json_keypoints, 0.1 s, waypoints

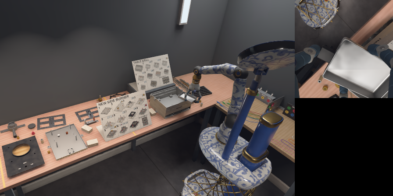R 447 24 177, -7 6 -100, 96 27 -5, 97, tips 0 -55 147, 49 28 147, -50 29 147. Base. Camera -580 1236 1202, 66 -49 -57, -55 -83 8
{"arm": {"points": [455.0, 16.5, 296.0, 390.3, 8.4, 179.5, 503.0, 39.8, 173.6], "thumb": [0.0, -55.5, 146.9], "index": [49.2, 27.7, 146.6], "middle": [-50.3, 28.5, 146.6]}, "base": [0.0, 0.0, 0.000]}

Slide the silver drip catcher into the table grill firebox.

{"arm": {"points": [451.5, 31.6, 296.3, 394.2, 29.5, 179.1, 494.0, 51.8, 174.6], "thumb": [0.0, -47.9, 146.8], "index": [37.0, 21.8, 146.4], "middle": [-38.1, 22.7, 146.6]}, "base": [0.0, 0.1, 0.000]}
